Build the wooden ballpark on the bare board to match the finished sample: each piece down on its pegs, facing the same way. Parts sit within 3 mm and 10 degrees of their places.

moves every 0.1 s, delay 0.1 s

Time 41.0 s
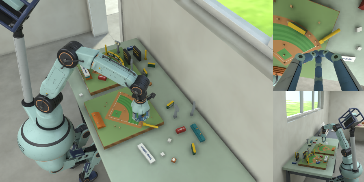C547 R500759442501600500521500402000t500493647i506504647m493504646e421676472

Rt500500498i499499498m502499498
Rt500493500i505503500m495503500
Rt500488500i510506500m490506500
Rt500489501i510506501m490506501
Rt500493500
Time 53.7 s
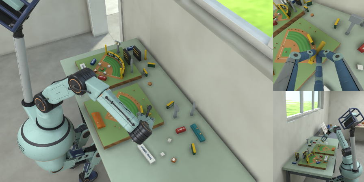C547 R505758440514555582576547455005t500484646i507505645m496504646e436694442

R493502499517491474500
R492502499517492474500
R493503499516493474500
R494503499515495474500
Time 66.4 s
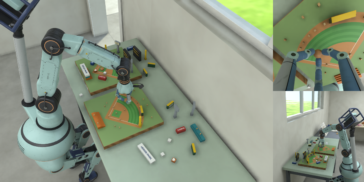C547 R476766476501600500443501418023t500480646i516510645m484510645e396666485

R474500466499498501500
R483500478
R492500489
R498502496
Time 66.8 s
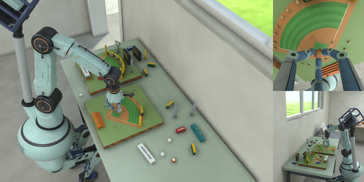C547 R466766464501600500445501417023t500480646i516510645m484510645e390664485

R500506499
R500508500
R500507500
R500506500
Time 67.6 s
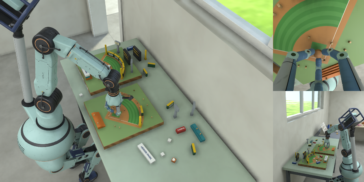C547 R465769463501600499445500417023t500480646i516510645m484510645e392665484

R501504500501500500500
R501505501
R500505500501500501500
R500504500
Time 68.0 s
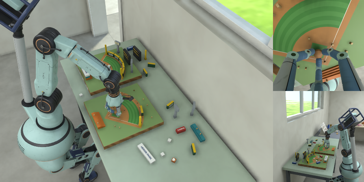C547 R466771463500600501445501417023t500480646i516510646m484510645e394665484

R500503500
R500503501
R500503500
R500503500m502497499
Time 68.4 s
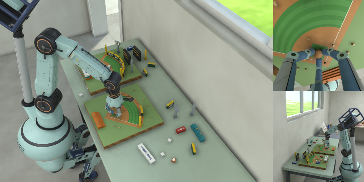C547 R466773463500600501445501417023t500480646i516510646m485511645e395665484

R500503500
R500503500
R500503500
R500503500
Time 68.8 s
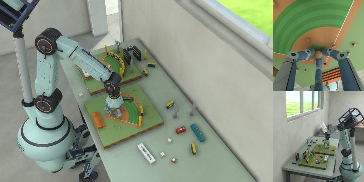C547 R466773463500600501445501417023t500480645i515510645m484510645e395665484

hold
hold
Rt500501500i499499500m502499500
R500502500t500500501i499500500m501500500
Rt500498500i502501500m498501500
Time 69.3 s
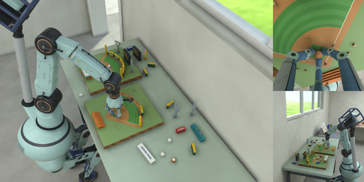C547 R466773463500600501445501417023t500480646i516510645m484510645e395665484

Rt500495500i504502500m496502500
Ri504502500m496502500
hold
Rt500496501i504502501m496502501
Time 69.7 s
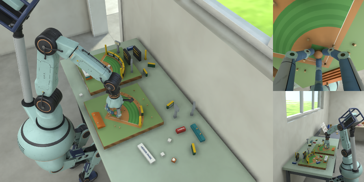C547 R466774463500600501445501417029t500477645i518511645m481512645e395665484

Rt500496501i504502501
Rt500495501i504503501m496502501
hold
Rt500496501
Rm497502501
Ri503502502
R500499500
R500495500t500497501
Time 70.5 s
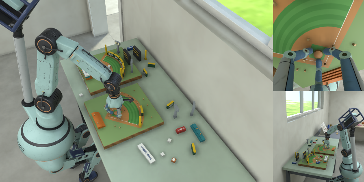C547 R466773463500600501445501417036t500473646i521513646m478514646e395665484

R502485503500498500500t500501500m500500501
R504472508500494500500i501500500m500499500
R509468518500485501500t500501500
R516474531500474501500m499500500
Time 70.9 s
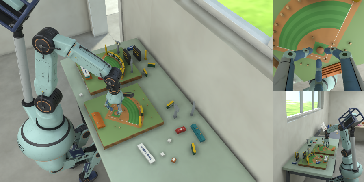C547 R469762469499600501459500409037t500473646i523514646m478513646e391665485

R523483543500465501500t500499501i501500500
R526493551500459502500
R527499554500456502500
R528501555501455502500
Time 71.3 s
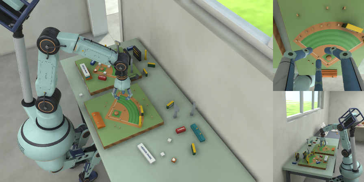C547 R478759488497600498511499401039t500472647i523514646m477514646e399667486

R528501555502455502500
R529501556502454503500
R528501555503456503500
R528501555503456503500
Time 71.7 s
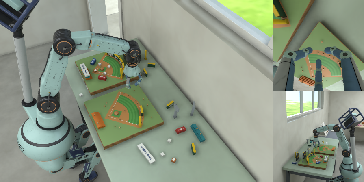C547 R490759512494600497571503430039t500472647i524514646m477514646e413674492

R528501554503456502500
R528501555503455502500
R528501554504456503500
R527501553504457503500
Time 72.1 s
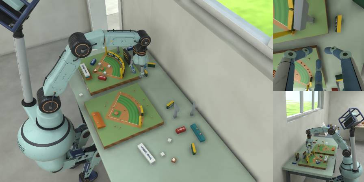C547 R502759536491600496599508489039t500472647i524514646m477514646e429687503

R524502546503462503500
R519501537503469502500
R513504523502481501500
R506509511501491501500
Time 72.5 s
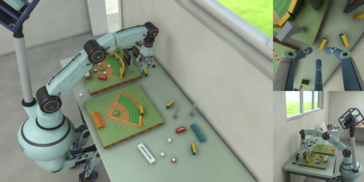C547 R510759551490599495593511534039t500472647i524514646m477514646e441706513

R502516504501497500500
R501521501501499500500
R500518499
R500513499
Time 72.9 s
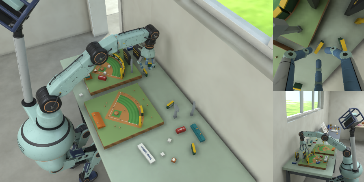C547 R511767553489599495592512538039t500472647i524514646m477514646e441707514

R500506500
hold
R500501500
hold
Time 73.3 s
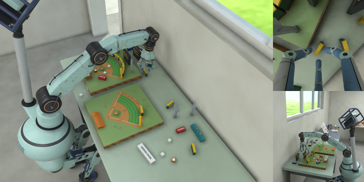C547 R511769553490599496592511537039t500472647i524514646m477514646e441707514

hold
R501502500
R501505500
R500510500
R500514500
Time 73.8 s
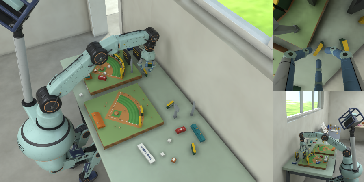C547 R511771553489599496592511537039t500472647i524514646m477514646e441707514

R501516500
R500516500t500504500i497498500m503498501
R500512500t500504499i496497499m503498499
R500506500t500503500i497498500m502498500
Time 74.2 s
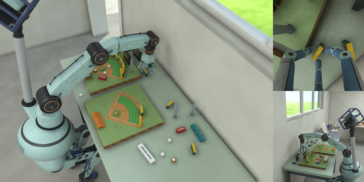C547 R511777553489599496592512537036t500475647i522513646m478513647e442708514

Rt500503499i497498499m503498499
R500501500t500499500i501500500m499500500
Rt500503499i496498499m504498499
Rt500504501i497498501m503499501
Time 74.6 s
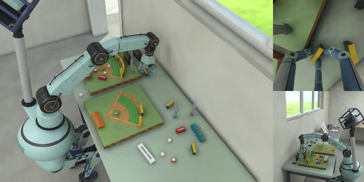C547 R511778553489599496592511537030t500477646i520511646m480511646e442708514

Rt500504501
Rt500504501i497498501m503498501
Rt500505500i496498500m504497500
Rt500506500i495497500m505497500
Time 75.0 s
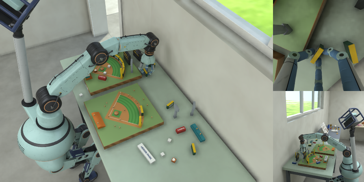C547 R511778553490599496592511537022t500482647i516509647m484510647e442708514

Rt500501500i495497500m505497500
Rt500500499i500500499m505497499
Ri501500499m506496499
Rm505496499
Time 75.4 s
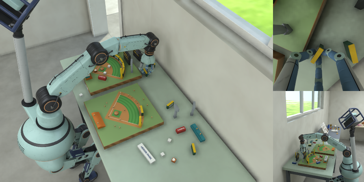C547 R511778553490599496592511537016t500482647i513509647m489507647e442708514

Rt500506498i495496498m503497498
Rt500509497i491494496m505495496
Rt500511496i490493495m507494495
Ri493494497
